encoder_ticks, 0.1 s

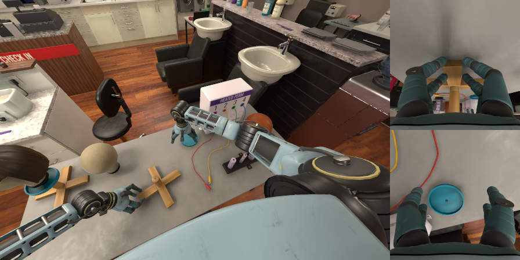R joints 46 19 -56 72 -134 90 149, 517 -125 88, -1 0 -100, 34 94 0, 112, tips 18 -66 131, 19 66 131, -19 66 131, -19 -66 131. L joints 42 65 -92 112 -113 35 57, 328 178 26, 7 -43 -90, 98 18 -1, 28, tips 18 22 131, 19 -22 131, -19 -22 131, -19 23 131. Torso joints 818. Base. Camera 120 -28 710, 55 -23 -80, -38 -92 0
2566,2267,1411,2864,529,3070,3748,112,18,-66,131,19,66,131,-19,66,131,-19,-66,131,2528,2790,1001,3317,759,2442,2700,28,18,22,131,19,-22,131,-19,-22,131,-19,23,131,818,0,0,2048

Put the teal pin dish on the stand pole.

2592,2247,1428,2714,528,3004,3713,112,18,-66,132,19,66,131,-19,66,131,-19,-66,131,2523,2782,999,3310,734,2442,2717,29,19,22,131,19,-23,131,-19,-31,134,-19,23,131,818,0,0,2048
